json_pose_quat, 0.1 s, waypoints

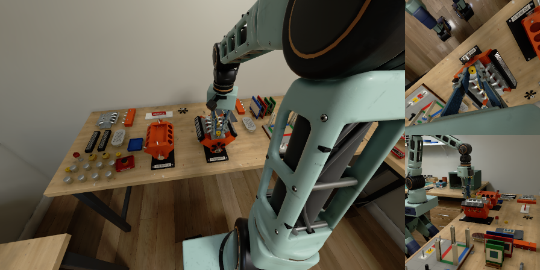R 436 -11 964, -1 0 -100, 38 92 0, 19. Base. Camera 0 123 1392, 70 -11 -71, -15 -99 0
{"arm": {"position": [0.436, -0.011, 0.964], "rotation": [0.006, -0.195, -0.981, 0.000], "gripper": 0.019}, "base": [0.000, 0.000, 0.000]}

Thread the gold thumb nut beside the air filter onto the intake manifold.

{"arm": {"position": [0.435, -0.011, 0.964], "rotation": [0.004, -0.196, -0.981, -0.002], "gripper": 0.010}, "base": [0.000, -0.001, 0.001]}
